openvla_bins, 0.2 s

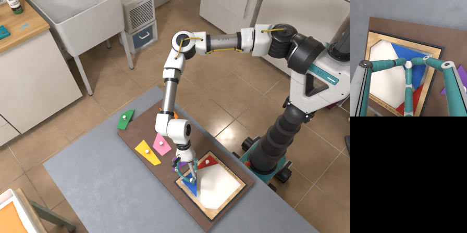R 74 288 1189, 19 82 54, -37 -45 81, 11, tips 0 -12 198, 10 6 199, -10 6 199. Base. Camera 1233, 0 -53 -85

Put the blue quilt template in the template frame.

128 131 131 128 127 126 0 128 128 128 128 128 128 128 128 128 128 128 128
